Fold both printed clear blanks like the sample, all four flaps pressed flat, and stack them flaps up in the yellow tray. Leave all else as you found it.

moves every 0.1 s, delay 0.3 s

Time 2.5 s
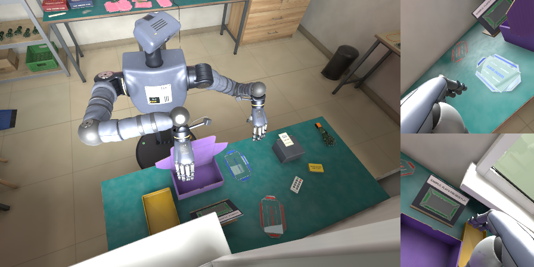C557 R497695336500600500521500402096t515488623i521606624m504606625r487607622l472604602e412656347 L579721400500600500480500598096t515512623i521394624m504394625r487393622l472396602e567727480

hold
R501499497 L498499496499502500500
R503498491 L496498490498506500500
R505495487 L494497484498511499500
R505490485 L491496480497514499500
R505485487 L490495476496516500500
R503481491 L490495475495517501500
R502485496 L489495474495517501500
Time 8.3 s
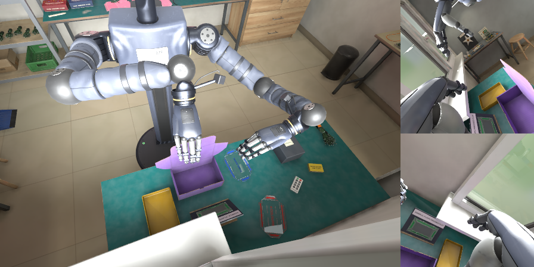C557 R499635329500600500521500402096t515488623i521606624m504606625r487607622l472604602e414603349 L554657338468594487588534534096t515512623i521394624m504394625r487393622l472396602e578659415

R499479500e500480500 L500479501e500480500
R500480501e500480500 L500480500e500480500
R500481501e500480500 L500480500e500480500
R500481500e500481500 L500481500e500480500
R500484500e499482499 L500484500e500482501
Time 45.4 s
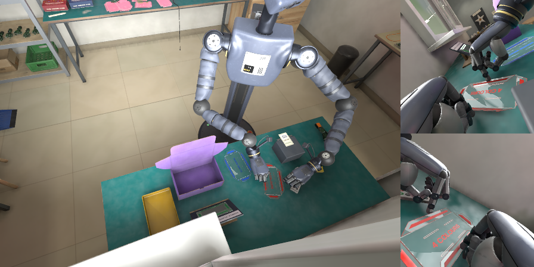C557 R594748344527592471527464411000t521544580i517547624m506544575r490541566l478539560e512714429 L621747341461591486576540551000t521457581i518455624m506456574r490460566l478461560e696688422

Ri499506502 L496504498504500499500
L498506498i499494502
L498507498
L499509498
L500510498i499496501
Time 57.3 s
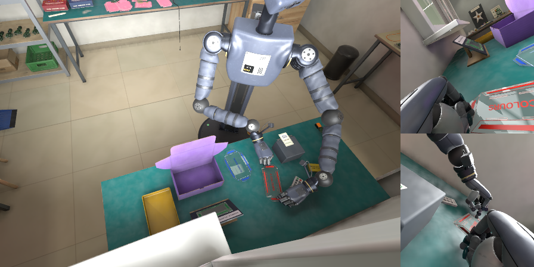C557 R602747364524591466532459415000t521544580i518548624m506544574r490541566l478539560e511721439 L610748320461592495578535552000t522456581i517452624m506456574r490460566l478461560e673692403

R500509498 Li499495501
R500508494 Li499495501
R501504491 Li499494501
R500504490i499502501 Li499494501
R500503491 Li499493501
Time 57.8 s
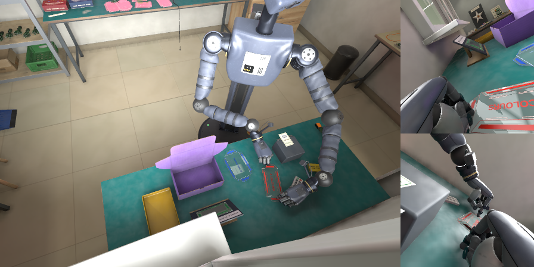C557 R602748366524591465532459415000t521544580i518547624m506544574r490541566l478539560e511722441 L610749320461592495578535552000t522456581i517452624m506456574r490460566l478461560e673692403

R500502493i499503501
R500499494 Li498492502
R500497494i499503501
R501496494 Li498491502
R501497493501500502500i500499500
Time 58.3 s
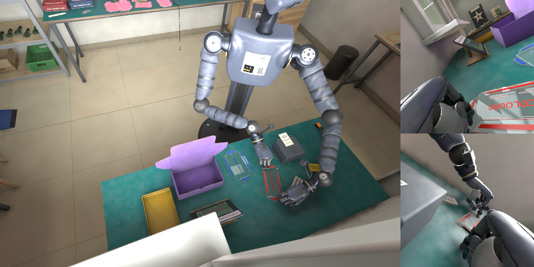C557 R602748364524591466532459415000t521544580i517547624m506544574r490541566l478539560e512722440 L610749320461592495578535552000t522456581i517452625m506456574r490460566l478461560e673692403

R500498492502500503500 Li498491502
R500499490502500504500
R499501490503500505500 Li498490502
R500504492502499505500 Li498490502
R500506494501499504500 Li498490502
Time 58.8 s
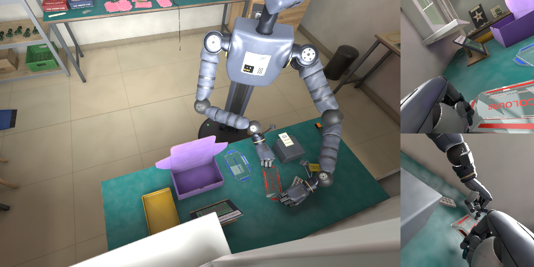C557 R603746361521592467534461414000t521544580i517548625m506544574r490541566l478539560e513720437 L610749320461592495578535552000t522456581i517451625m506456574r490460566l478461560e673692403

R500507496501500502500i500501500 Li498490502
R500506496
R499508497i499504501 Li498490502
R499509497i499505502
R499511497 Li498490502
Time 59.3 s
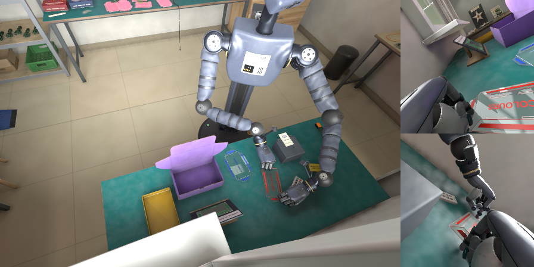C557 R602748359515594469537466414000t521544580i518544623m506544574r490541566l478539560e515718433 L610749320461592495578535552000t522456580i517450625m506456574r490460566l478461560e673692403

R499514497i499506502 L499513499
L499509499
Ri499507503 L499503498
R499514498i499508503 L498498498e504494498
Re500500499 L498492497501500499500e505490496
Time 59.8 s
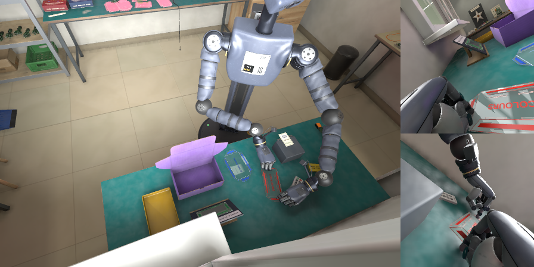C557 R602748359517593468536464414000t521544580i518543622m506544574r490541566l478539560e515718434 L610749320462592495578535552000t522456580i517449625m506456574r490460566l478461560e673692403

Ri498510503 L499484494502501495500i499497500
R499514499i498510503 L499482491504502490500i501505499
Ri498510503 L499487488506502486500i501506498
Ri498512504 L498495486507502484500i501505499
Ri499507503 L497501486507502483500
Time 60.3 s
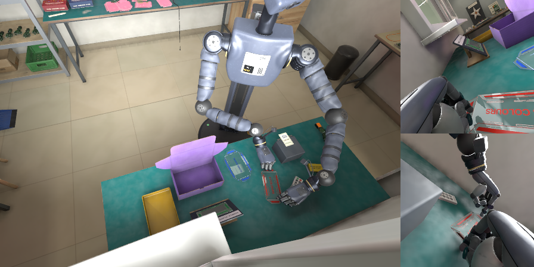C557 R602748359517593468536464414000t521544580i518543622m506544574r490541566l478539560e514718433 L610744319467594498581529551000t522456580i516446626m506456574r490460566l478461560e675688401

Ri498510504 L497506486506502484500i500501500
Ri499504503 L497512488505502486500
Ri498508503 L498517491504501490500
Ri499505502 L499513494502501494500
Ri499502501
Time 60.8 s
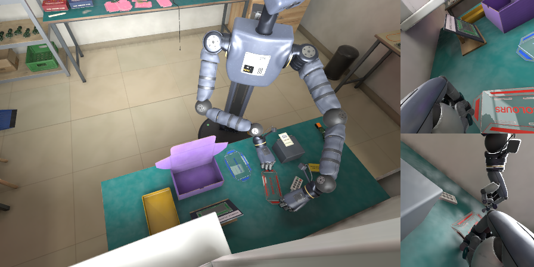C557 R602748359517593468536464414000t521544580i518544622m506544574r490541566l478539560e515718433 L609742313495599510587499550000t522456580i517452625m506456574r490460566l478461560e663678391

R499514499i499504502
Ri499503501
Ri500501501
Ri500501501
Ri500501500
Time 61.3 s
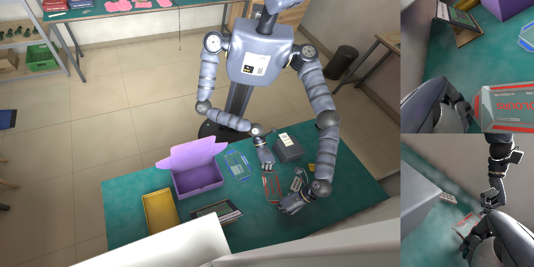C557 R603748358517593468536464414000t521544580i518542622m506544574r490541566l478539560e515718433 L609746312503599512587491549000t522456580i517452625m506456574r490460566l478461560e653677387

L501501499
hold
Ri499502501 L500501499
hold
hold
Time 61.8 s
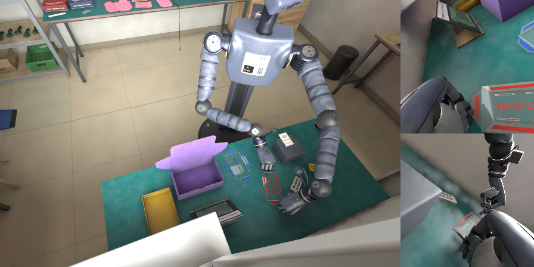C557 R603748358517593468536464414000t521544580i519542621m506544574r490541566l478539560e515718433 L609746312503599512587491549000t522456580i517452625m506456574r490460566l478461560e654677388

Ri500500501 L499492493
L498486487
Ri500498499 L497497487
Ri500499499 L499514491501501500500
L500519496
L499514500
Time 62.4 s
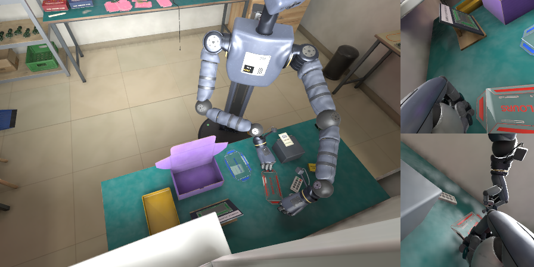C557 R603748358517593468536464414000t521544580i519541622m506544574r490541566l478539560e515718433 L609742310503599512587492549000t522456580i517452625m506456574r490460566l478461560e651676386

L501507503
L501503506
L501502507
L500502507
Ri500498499 L500500505
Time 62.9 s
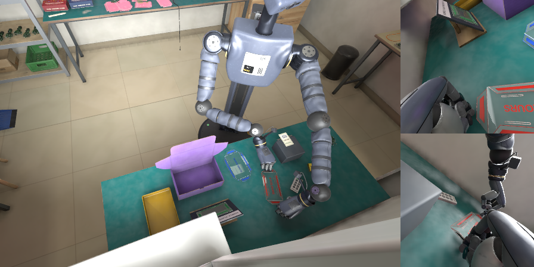C557 R603748358517593468536464414000t521544580i519541621m506544574r490541566l478539560e515718433 L608748309503599513587491548000t522456580i517452624m506456574r490460566l478461560e643678386

L500498504
L500496505
L499495506i501503499e514494503
Ri500498499 L500496507500500502500i501504499
L501495507498499506500
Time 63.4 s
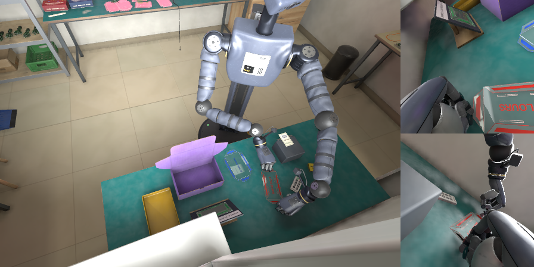C557 R603748358517593468536464414000t521544580i519540621m506544574r490541566l478539560e515718433 L608747312503599512587491548000t522456580i517450625m506456574r490460566l478461560e652678387

Ri501497499 L503498509496499511500i500502499
L504502511495498515500
L505506509495498516500
Ri500495498 L505508505495498517500
Ri500496498 L504509501494498517500i500499501
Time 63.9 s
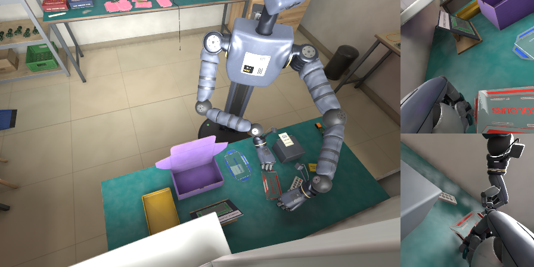C557 R603748358517593468536464414000t521544580i519541621m506544574r490541566l478539560e515718433 L608744316495599509587500549000t522456580i518453624m506456574r490460566l478461560e663678391

Ri500497498 L505510498494497515500
Ri499498498 L503509498497498510500
L501508498
Ri500498499 L500508498i500501500
L500509499
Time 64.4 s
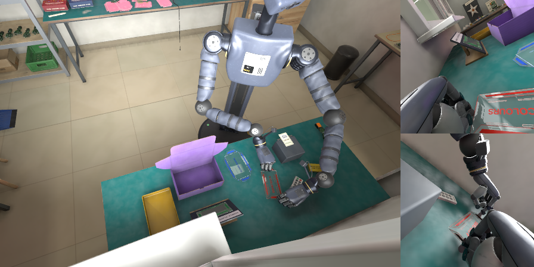C557 R602748358517593468536464414000t521542581i519540622m506544574r490541566l478539560e515718433 L609747318466594497580531551000t522456580i517453624m506456574r490460566l478461560e672689400

L500510500
L500513500
R498509500i500499499
R498504500 Li499499500
R499499498i500498499
